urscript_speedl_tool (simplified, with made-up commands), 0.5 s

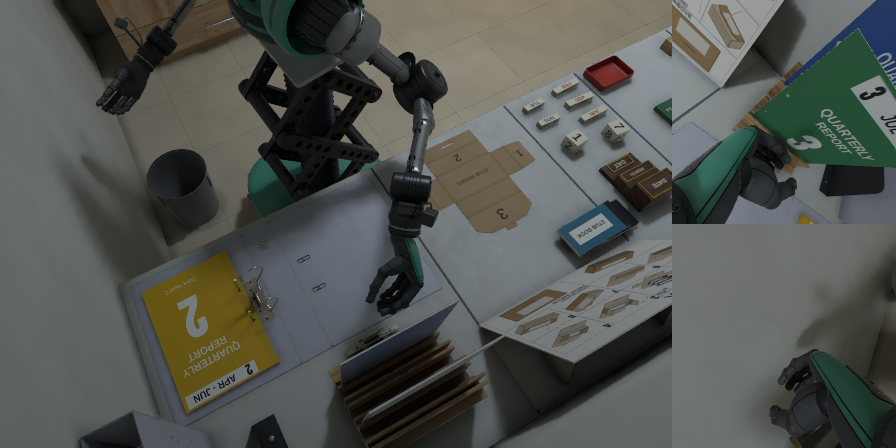R -643 910 867, -25 -25 -94, -65 76 -3, 30, tips 15 24 124, 21 70 125, 4 70 125, -12 70 121, -27 72 109. L 37 857 289, -70 35 -63, -68 -61 41, 20, tips 15 -29 124, 21 -64 125, 4 -64 125, -12 -65 121, -27 -67 109. Base. Camera 1824, -4 88 47, 100 5 0

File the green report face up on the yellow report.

right: speedl(in_tool([0.000, 0.000, 0.000, 0.00, 0.00, 0.00]), a=5)
right: rq_move(174)
right: set_thumb([0.000, 0.000, 0.000])
right: set_index([0.000, 0.000, 0.000])
right: set_middle([0.000, 0.000, 0.000])
right: set_ring([0.000, 0.000, 0.000])
right: set_little([0.000, 0.000, 0.000])
left: speedl(in_tool([0.099, -0.053, -0.174, -0.16, 0.32, 0.61]), a=5)
left: rq_move(203)
left: set_thumb([0.000, 0.000, 0.000])
left: set_index([0.000, 0.000, 0.000])
left: set_middle([0.000, 0.000, 0.000])
left: set_ring([0.000, 0.000, 0.000])
left: set_little([0.000, 0.000, 0.000])
set_base([0.000, 0.000, 0.000])
